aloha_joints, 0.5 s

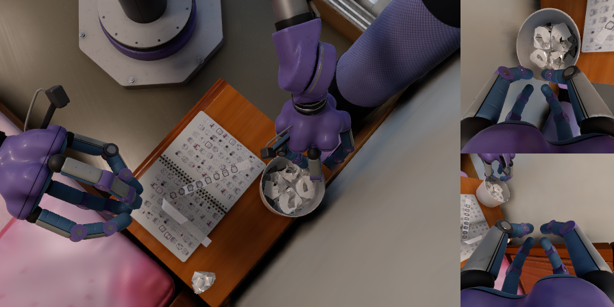R joints 10 6 86 78 -65 25, 701 -124 407, 62 67 -41, 78 -54 30, 27, tips 0 -24 179, 22 0 178, 0 22 178, -22 0 178. L joints 27 -4 43 3 -47 86, 727 218 147, 49 4 -87, -34 -91 -23, 32, tips 0 25 179, 26 0 179, 0 -26 179, -26 0 179. Camera 786 12 1050, -15 5 -99, 36 93 -1
[0.464, -0.072, 0.750, 0.052, -0.829, 1.492, 0.16, 0.000, 0.025, 0.179, 0.026, 0.000, 0.179, 0.000, -0.026, 0.179, -0.026, 0.000, 0.179, 0.173, 0.103, 1.507, 1.360, -1.135, 0.445, 0.14, 0.000, -0.024, 0.179, 0.022, 0.000, 0.178, 0.000, 0.022, 0.178, -0.022, 0.000, 0.178]

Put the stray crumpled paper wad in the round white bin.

[0.557, -0.069, 0.517, -0.029, -0.668, 1.506, 0.07, 0.000, 0.015, 0.179, 0.016, 0.000, 0.179, 0.000, -0.018, 0.179, -0.017, 0.000, 0.179, 0.242, 0.067, 1.429, 1.260, -1.270, 0.389, 0.16, 0.000, -0.025, 0.179, 0.025, 0.000, 0.179, 0.000, 0.025, 0.179, -0.024, 0.000, 0.179]
